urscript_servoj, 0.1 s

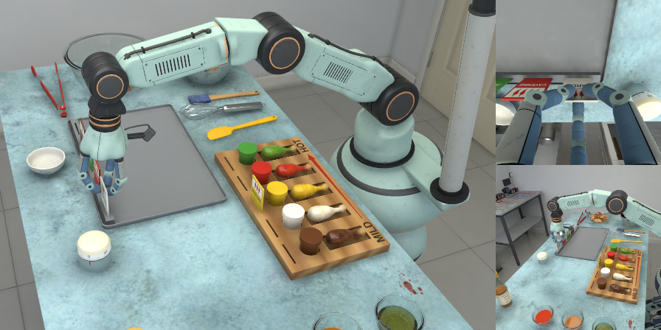R joints -1 45 44 0 76 -59, 659 18 75, 8 1 -100, 50 86 5, 14, tips 0 -14 147, 13 7 147, -14 8 147. Torso joints 216. Base. Camera 822 978 871, -36 -71 -61, -91 41 7
servoj([-0.0240, 0.7819, 0.7735, 0.0047, 1.3306, -1.0227])
rq_move(229)
set_thumb([0.000, -0.014, 0.147])
set_index([0.013, 0.007, 0.147])
set_middle([-0.014, 0.008, 0.147])
set_torso([0.216])
set_base([0.000, 0.000, 0.0000])

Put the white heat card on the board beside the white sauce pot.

servoj([-0.0239, 0.7815, 0.7730, 0.0047, 1.3297, -1.0226])
rq_move(247)
set_thumb([0.000, -0.008, 0.147])
set_index([0.008, 0.005, 0.147])
set_middle([-0.010, 0.006, 0.147])
